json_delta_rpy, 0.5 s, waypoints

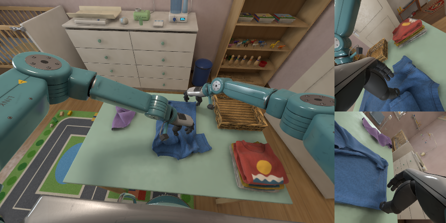R 635 -91 838, 20 -4 -98, 46 89 6, 45, tips 15 17 124, 21 77 126, 4 77 126. L 421 -37 863, -1 1 -100, -39 92 1, 34, tips 15 -22 125, 21 -71 126, 4 -71 125. Base. Camera 135 7 1378, 61 5 -79, 9 -100 0

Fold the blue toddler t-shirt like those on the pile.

{"right": {"position": {"x": 1.2, "y": 0.8, "z": -11.7}, "grip": 0.46, "thumb": {"thumb_x": 0.1, "thumb_y": -0.3, "thumb_z": 0.0}, "index": {"index_x": -0.1, "index_y": -0.7, "index_z": 0.0}, "middle": {"middle_x": 0.0, "middle_y": 0.1, "middle_z": 0.0}}, "left": {"position": {"x": -6.3, "y": -98.0, "z": -28.1}, "rotation": {"roll": -0.1, "pitch": -0.1, "yaw": -3.1}, "thumb": {"thumb_x": 0.0, "thumb_y": -0.1, "thumb_z": 0.0}, "index": {"index_x": 0.0, "index_y": 0.1, "index_z": 0.0}, "middle": {"middle_x": 0.0, "middle_y": 0.2, "middle_z": 0.0}}, "base": {"forward": -0.2, "left": 0.1, "turn_left": 0.0}}
